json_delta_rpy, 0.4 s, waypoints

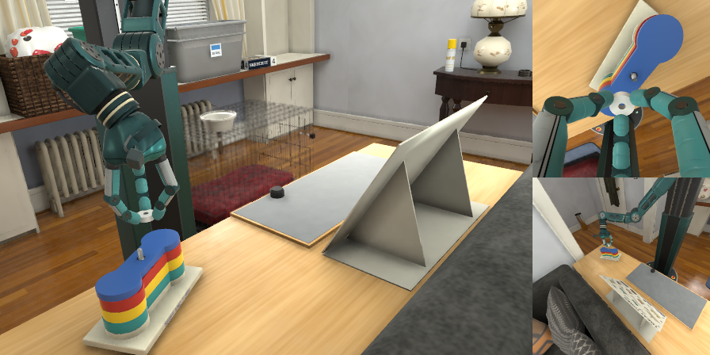R 447 -354 180, 0 1 -100, -87 -50 -1, 23, tips 0 -19 152, 17 10 151, -18 10 152. Base. Camera 1026 -680 490, -63 67 -38, 74 67 -5

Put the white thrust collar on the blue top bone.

{"arm": {"position": {"x": -1.0, "y": -21.7, "z": -3.7}, "rotation": {"roll": -0.5, "pitch": -0.2, "yaw": -4.0}, "grip": 0.06, "thumb": {"thumb_x": 0.0, "thumb_y": 7.8, "thumb_z": -4.0}, "index": {"index_x": -10.0, "index_y": -5.0, "index_z": -5.0}, "middle": {"middle_x": 11.0, "middle_y": -8.0, "middle_z": -6.0}}}
